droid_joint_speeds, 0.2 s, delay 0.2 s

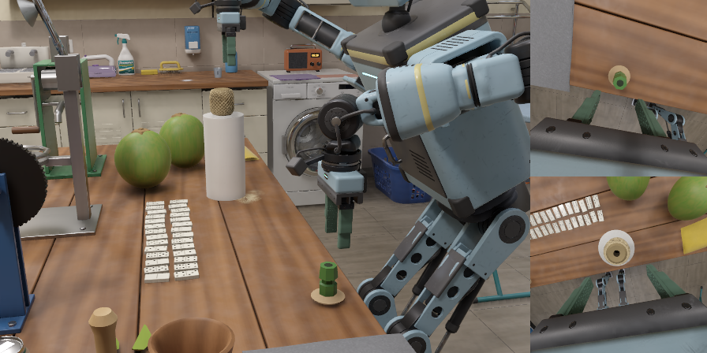R joints 150 35 -96 88 -63 103 -125, 504 -188 1157, 1 1 -100, 0 -100 -1, 94. L joints 6 104 11 117 97 -73 30, 399 450 907, 1 0 -100, 1 -100 0, 62. Torso joints 397. Camera 691 1343 1292, -17 -94 -29, -98 18 -1

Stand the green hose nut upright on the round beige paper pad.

[0.00, 0.00, 0.00, 0.00, 0.00, 0.00, 0.00, 0.15, 0.03, -0.01, -0.01, 0.02, 0.00, -0.02, 0.01, 0.44, 0.000]
